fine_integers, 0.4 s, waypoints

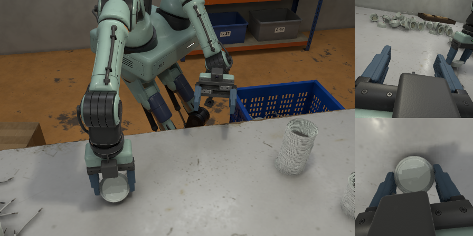R 290 -652 35, -2 1 -100, -73 -68 1, 68. L 390 -375 140, 44 -90 1, -90 -44 0, 80. Camera 689 -987 630, -44 65 -62, 83 56 1
29029,-65248,3471,-28780,12529,307,6843,39019,-37549,14007,15270,-9489,15496,7958

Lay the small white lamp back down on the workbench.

29053,-65242,3509,-28782,12529,305,9400,39037,-37531,14002,15249,-9477,15501,7958
